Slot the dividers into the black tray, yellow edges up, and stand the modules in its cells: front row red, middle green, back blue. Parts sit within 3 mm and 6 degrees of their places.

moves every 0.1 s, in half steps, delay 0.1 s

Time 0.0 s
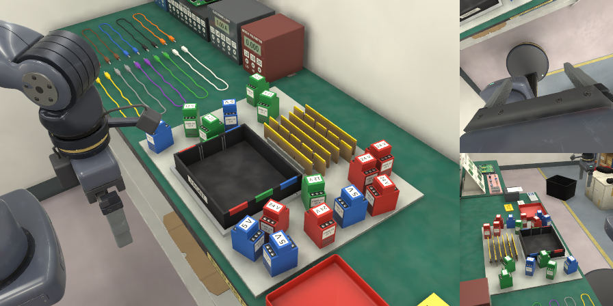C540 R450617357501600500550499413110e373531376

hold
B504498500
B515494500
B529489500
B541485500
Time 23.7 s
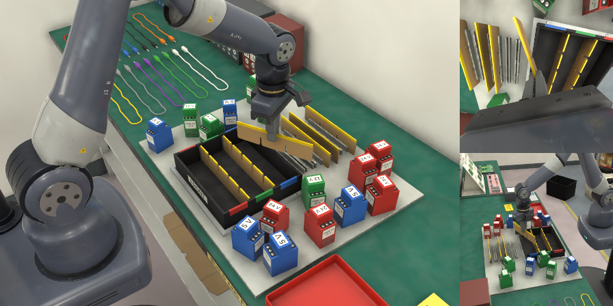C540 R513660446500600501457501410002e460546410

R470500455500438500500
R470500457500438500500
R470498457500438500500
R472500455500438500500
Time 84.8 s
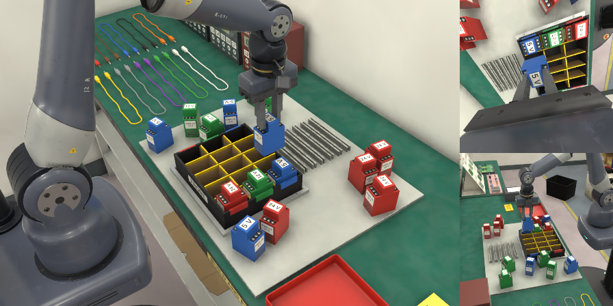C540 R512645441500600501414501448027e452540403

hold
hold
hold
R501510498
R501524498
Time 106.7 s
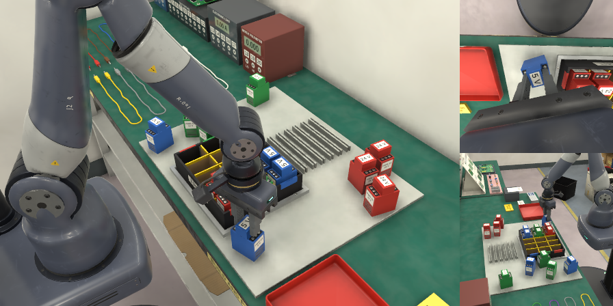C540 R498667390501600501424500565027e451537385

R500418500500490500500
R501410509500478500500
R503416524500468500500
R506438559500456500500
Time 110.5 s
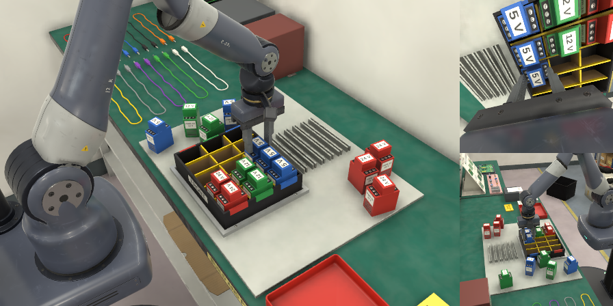C540 R506666451499600500415499448043e460547414

R493456502
R475468519500496500500
R456484539501494498500
R436496557500492500500
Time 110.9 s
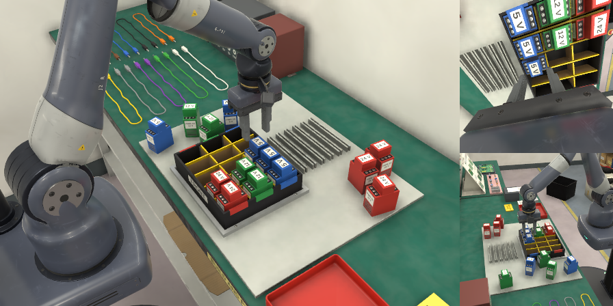C540 R503659454500600500416500446043e454544413

R421498569500490500500
R418500573501490498500
R424500568503490499500
R441504555502492501500
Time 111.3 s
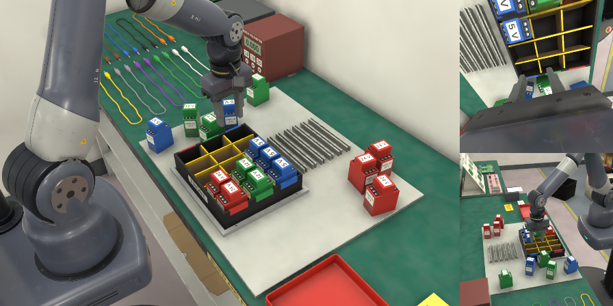C540 R488659467501600500419500441043e448544418

R456506540502494501500
R474508523500496500500
R486508510
R495504503502498501500
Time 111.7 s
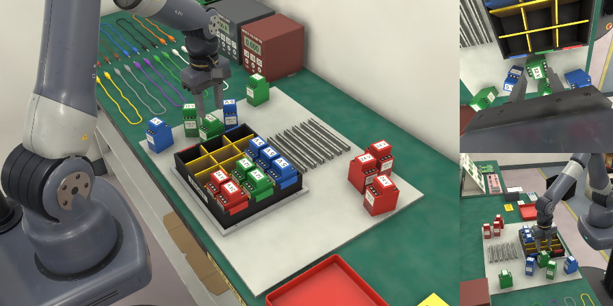C540 R478660477501600500422501437043e444545424

hold
hold
hold
hold
R499508496
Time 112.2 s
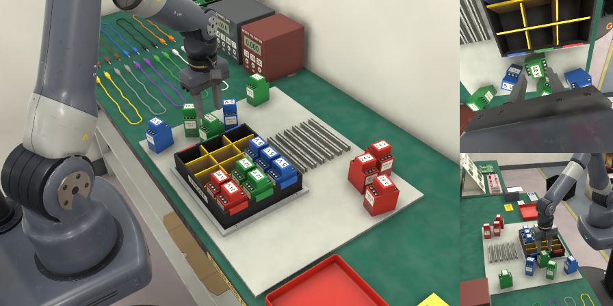C540 R477661478501600501423501436043e444545424

R499518496499500502500
R499526497
R501532498
R499528497
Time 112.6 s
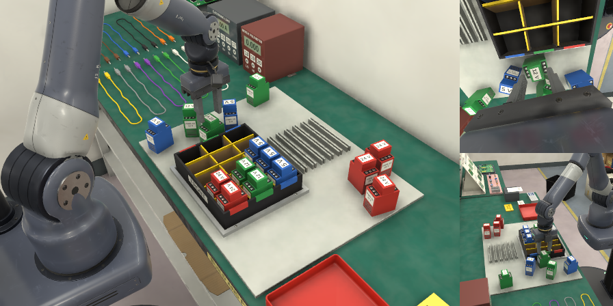C540 R477665477500600501423500436043e446548427

R499516497
R501506498
hold
hold
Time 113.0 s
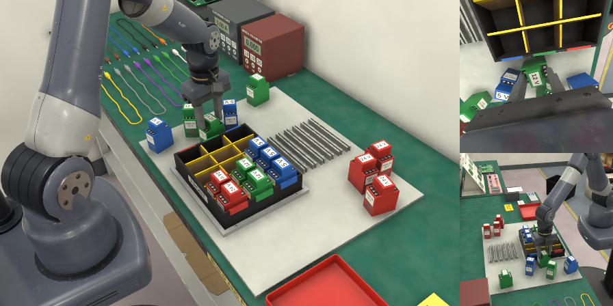C540 R477669477500600500423500436043e447549428

R499498497500500500460
R499498497500500500460
R501500498500500500460
hold
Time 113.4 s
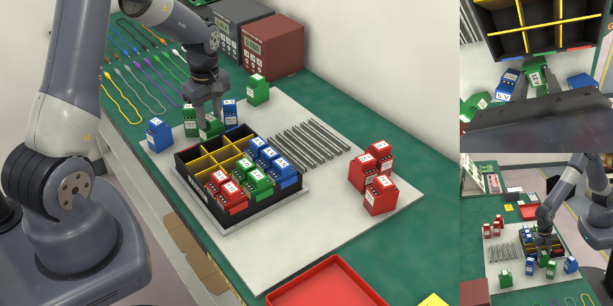C540 R477669477500600500423500436028e447549428

hold
R499498497
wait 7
R499484497
R499466497
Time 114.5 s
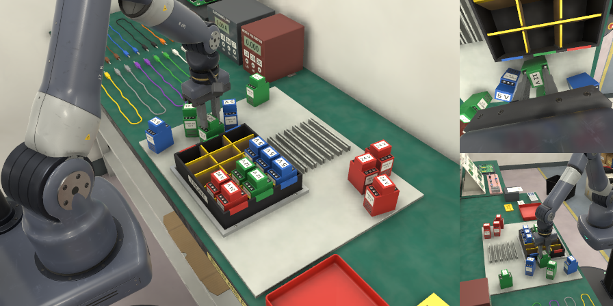C540 R477669477500600500423500436027e447548427

R501440498501502498500
R502416494
R507406477500504500500
R518410455502506501500
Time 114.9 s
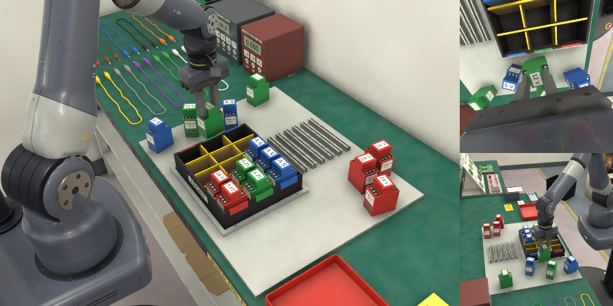C540 R477657477501600501422501437027e443544422

R532436426502508501500
R540466401499510502500
R544488396497510501500
R543496398498510499500
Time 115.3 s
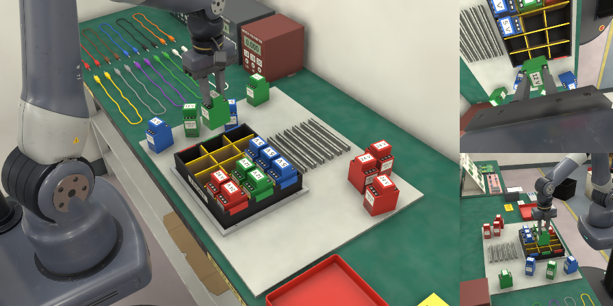C540 R483643462500600502419501442027e439537407

R535502417501508498500
R526506439501506498500
R516510463498504499500
R509508480
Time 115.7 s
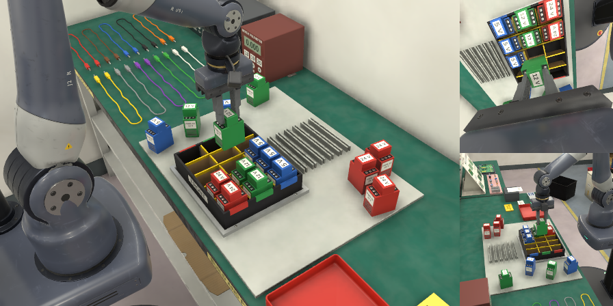C540 R491643443500600501415501448027e439535399

R503504490
hold
hold
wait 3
R500510500
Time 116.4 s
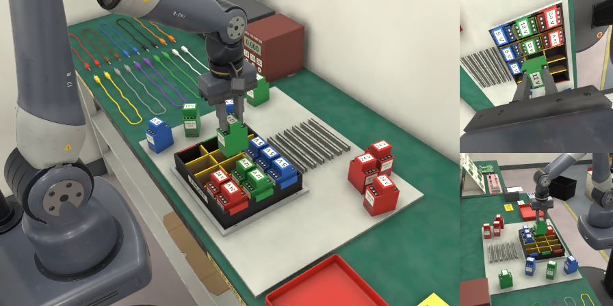C540 R492645441500600501415501448027e440535399

R502524501497502501500
R502544501
R502558501500500500500
R499566497
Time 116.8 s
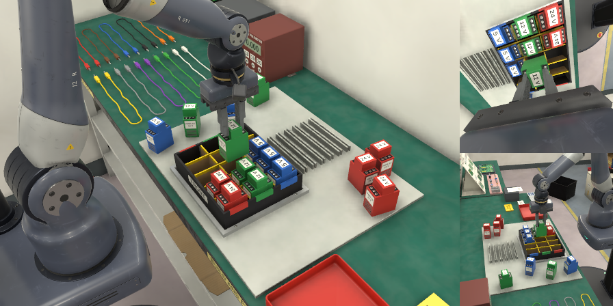C540 R493652442500600500414500448027e445537403

R499566497
R499552497
R499538497
R501524498
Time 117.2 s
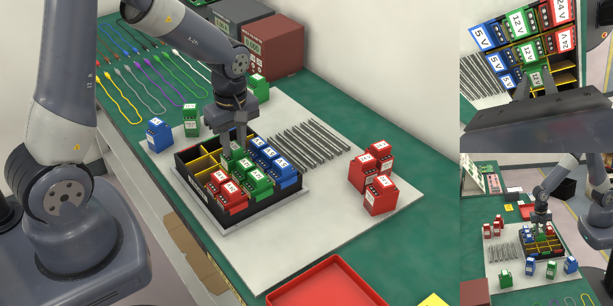C540 R492665442500600500414500448027e452541409

R501514498500500500516
hold
R498500499
hold
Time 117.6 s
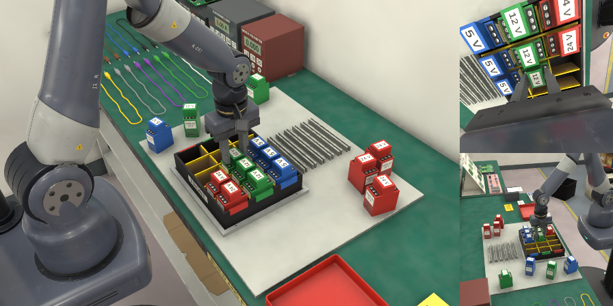C540 R493668442500600500414500448043e453542410

hold
hold
R501486498
R501470498
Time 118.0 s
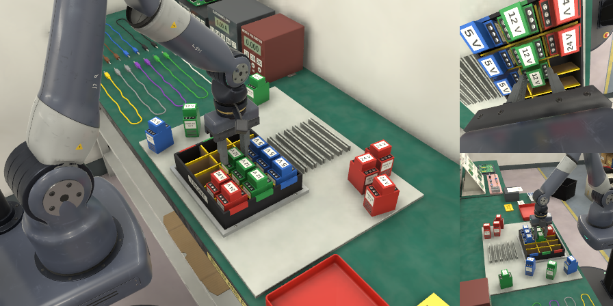C540 R492668442500600500414499448043e453542410

R501458496
R508456494
R533470488500502500500
R562488478500506500500
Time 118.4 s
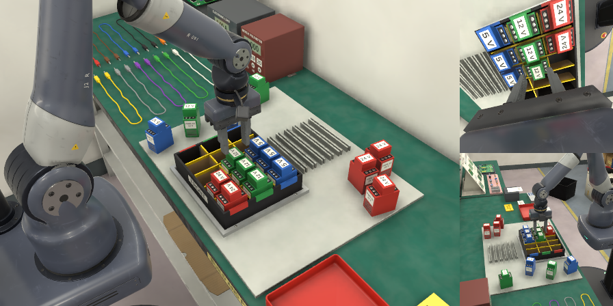C540 R494659441500600500414500448043e449539406

R588496469500508500500
R602498463502508501500
R608500459500508500500
R610500459501510498500
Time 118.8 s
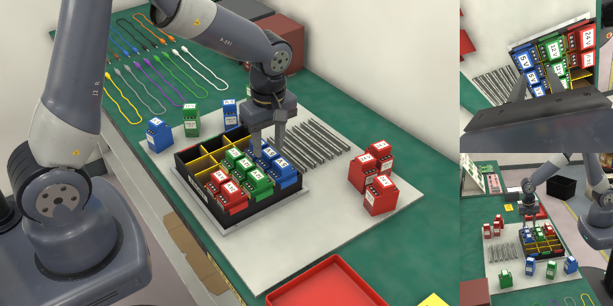C540 R517658433499600500411499454043e461544403

R609500461501512498500
R612500458501512498500
R610500457501512498500
R608498459501510498500
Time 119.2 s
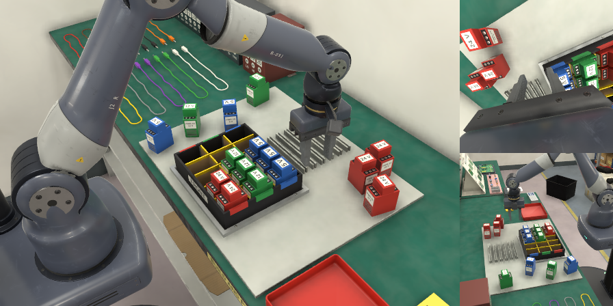C540 R542658423500600501407500463043e475553401

R604498462499508497500
R602500463499508497500
R583504470500508500500
R557506478500506500500
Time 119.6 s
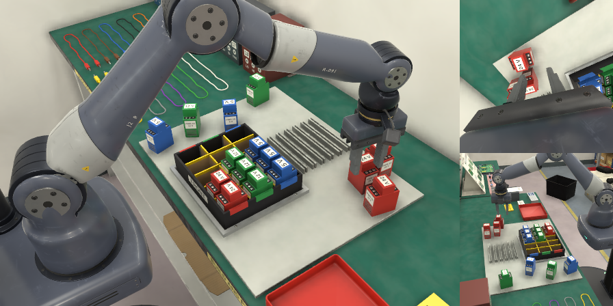C540 R564659415500600501405500469043e488566398

R535506488501504498500
R517506493
R506504495
hold
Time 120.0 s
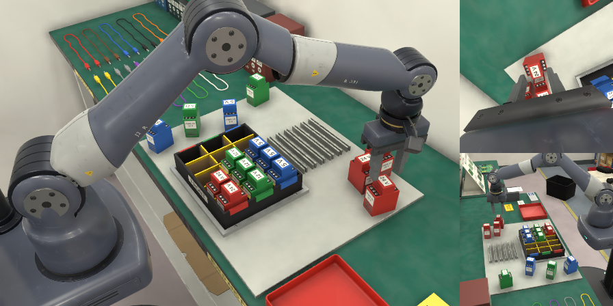C540 R569660414500600501405500470043e492570397

hold
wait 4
R497498501
hold
hold
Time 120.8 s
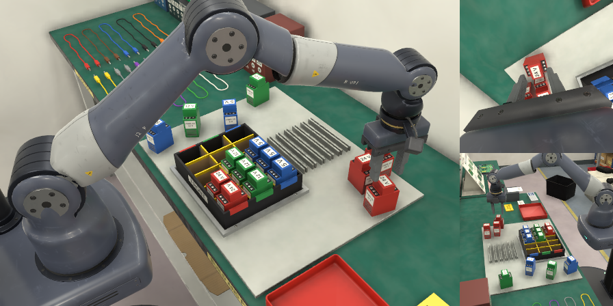C540 R569660414500600501405501470043e492570397

hold
R497508501
R497518503
R497528501
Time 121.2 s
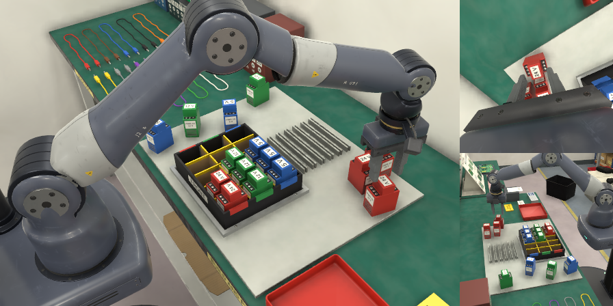C540 R569663414500600501405501470043e492571397

R498532499
R499526497
R498516499501500498500
R498508499
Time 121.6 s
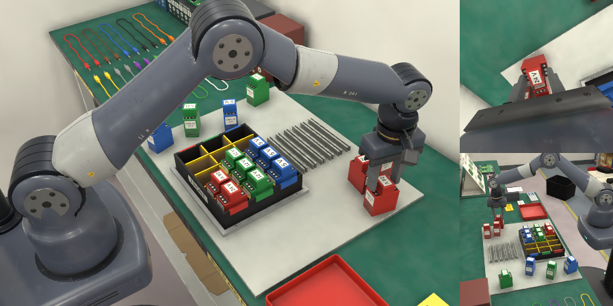C540 R569668414501600501405501470043e494573398

hold
hold
R498498499500500500460
R498498499500500500460
R499498497500500500460
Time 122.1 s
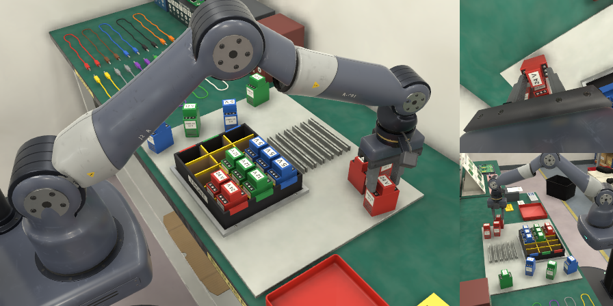C540 R569669414501600501405501470042e494573398

R499498497500500500467
hold
hold
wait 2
R498484499
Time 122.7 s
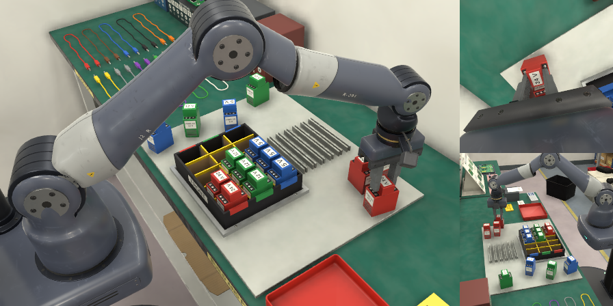C540 R569669414501600501405501470027e494573398

R498466499
R500438500
R496416501500498500500
R473408504
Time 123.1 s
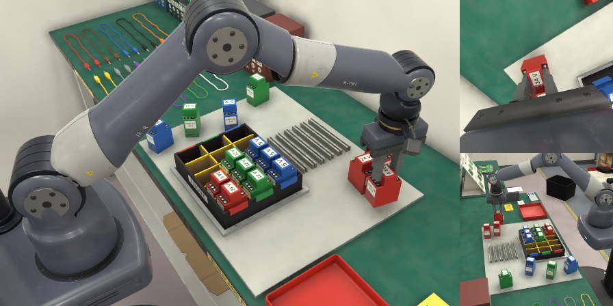C540 R568657414501600501405501470027e491568397

R446414510500496500500
R417436516500494500500
R395462521500494500500
R386484522500494500500
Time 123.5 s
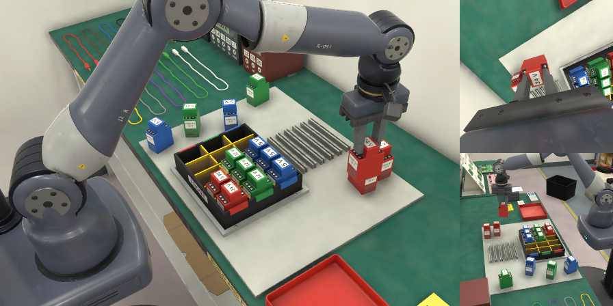C540 R552643418501600501406502466027e475552397

R384494522499492502500
R379498522499490502500
R381498523499490502500
R384498522499490502500
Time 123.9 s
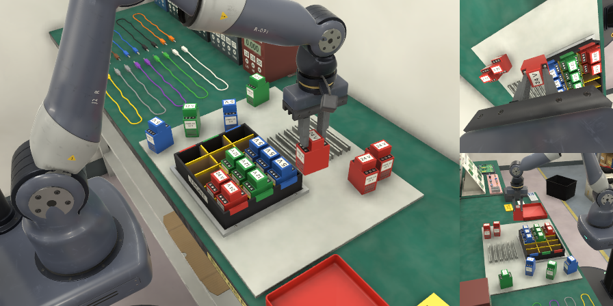C540 R526643423501600501408501460027e458541397

R382498521502490501500
R382498521502490501500
R383498524499490502500
R386500522499492502500
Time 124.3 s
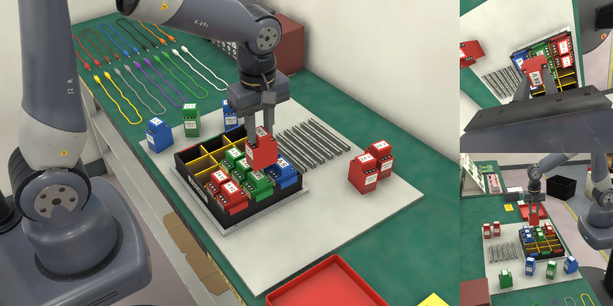C540 R500643429501600501412501453027e441534394

R393500520500494500500
R413502516502494501500
R435504513501494503500
R462508507
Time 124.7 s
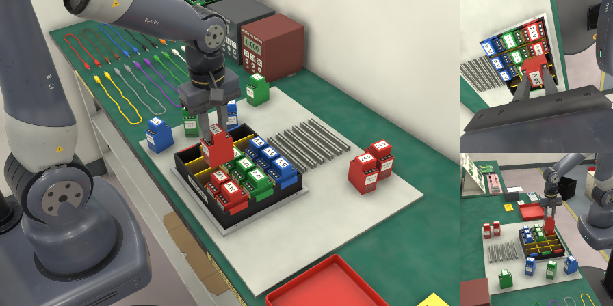C540 R481644433501600501414501449027e430532391

R482508505
R493504502
hold
hold
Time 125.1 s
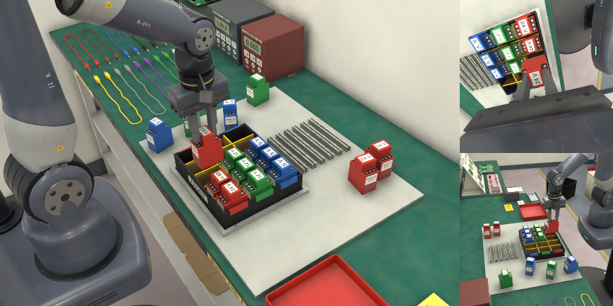C540 R478645433500600501414501449027e429532391

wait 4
R503500499
hold
R501500498
hold
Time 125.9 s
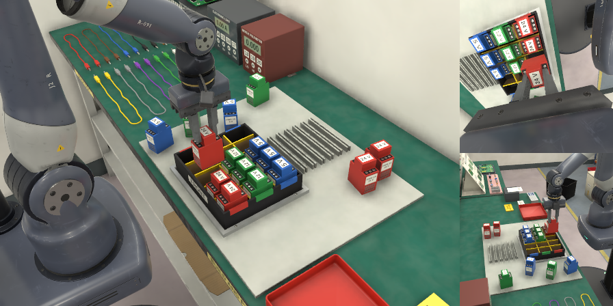C540 R478645433500600501414501449027e430532391

hold
R500510500
R500524500497500501500
R500542500
R500558500
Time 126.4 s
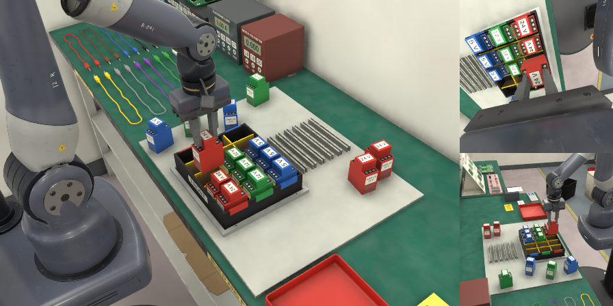C540 R478649434500600500414500448027e431532393

R500566500
R500564500
R501552498
R499538497
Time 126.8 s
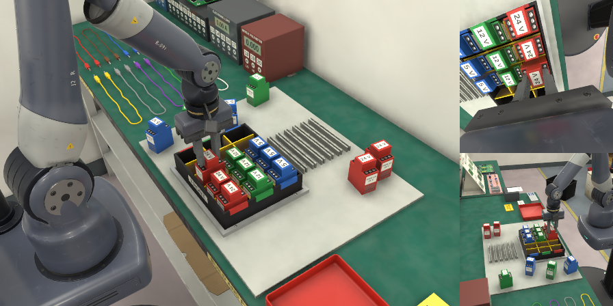C540 R479665434500600500414500448027e443536403

R499522497
R499514497502500501516
R501506498
hold
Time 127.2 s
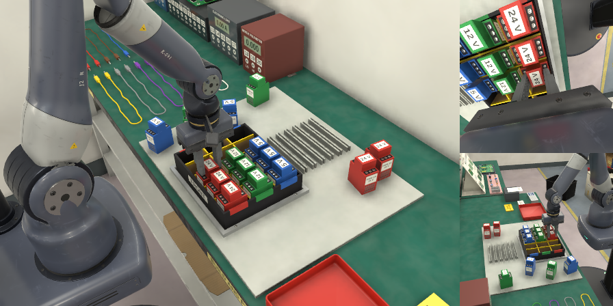C540 R478669434499600501414500449040e445538405

hold
hold
hold
R500486500
R498470499
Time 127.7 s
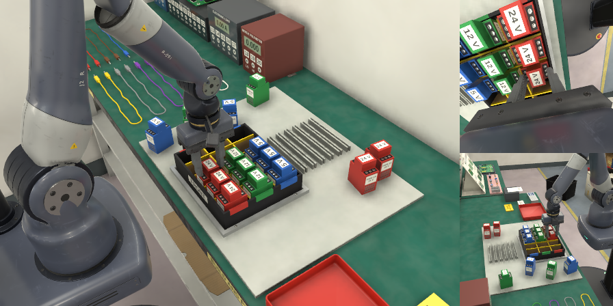C540 R479668434499600501414500449043e445538405

R497458501500498500500
R494456506500496500500
R477470526500494500500
R457488549498494499500
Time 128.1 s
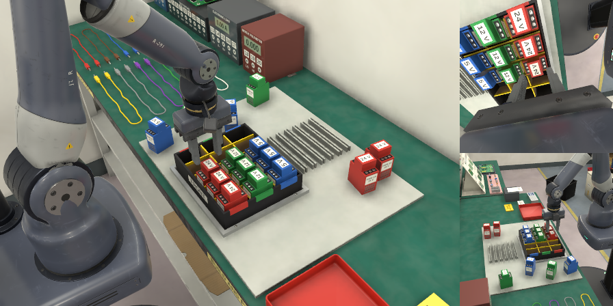C540 R476659437500600501416500446043e438535400

R442496572498490499500
R432500583500488500500
R425500590502488501500
R425500590502486501500
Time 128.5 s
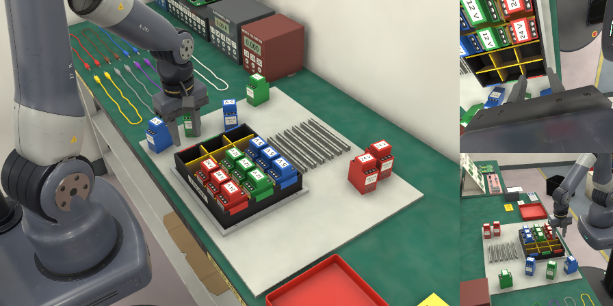C540 R462659455500600500420500439043e434536408

R426500588502486501500
R429502584502488501500
R443504568502490501500
R459506550502490501500
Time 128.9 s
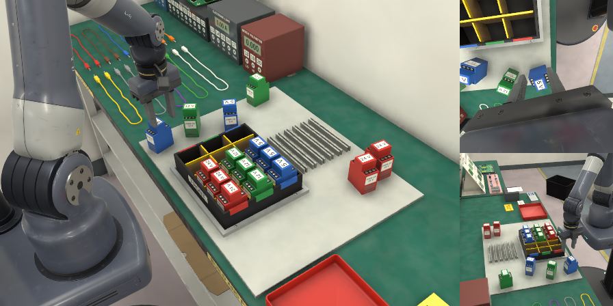C540 R447659473501600500427501432043e429539417

R476508530
R487508515
R496504505502498501500
hold
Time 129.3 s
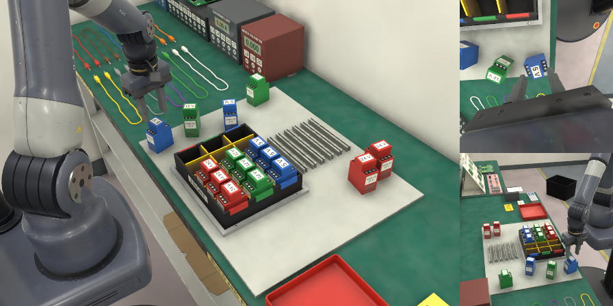C540 R443661477501600501428501430043e429540421

hold
hold
hold
R499508497
R499518496
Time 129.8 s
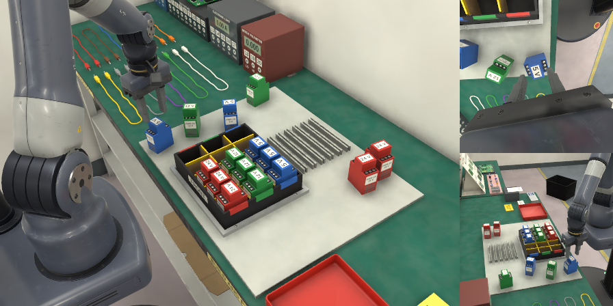C540 R443662477501600501429501430043e429540422

R499528496499500502500
R501532498
R501528498
R501518498
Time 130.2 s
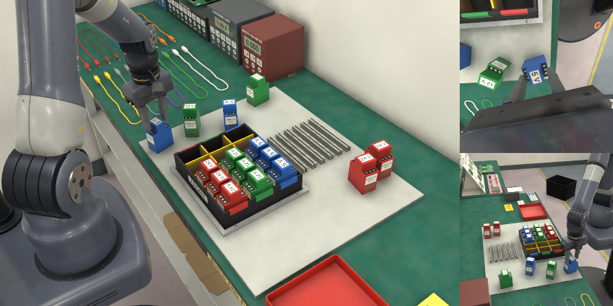C540 R443668477500600501429500430043e430543426

hold
hold
R501498498500500500460
R501498498500500500460
